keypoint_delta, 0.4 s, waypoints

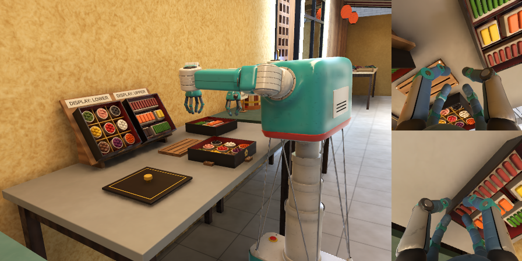R 199 302 1586, 0 100 1, -72 -1 69, 30, tips 0 -21 123, 23 0 124, 0 22 124, -23 0 123. L -17 260 1474, 1 100 -1, 34 0 94, 31, tips 0 21 124, 23 0 124, 0 -23 123, -24 0 123. Base. Camera 1188, -1 24 97, 100 4 0

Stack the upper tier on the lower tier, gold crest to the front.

R468500570509500523493500474t500502500i497500500m500497500r504500500 L520509542483501499515501504t500498500i497500500m500503500r503500500
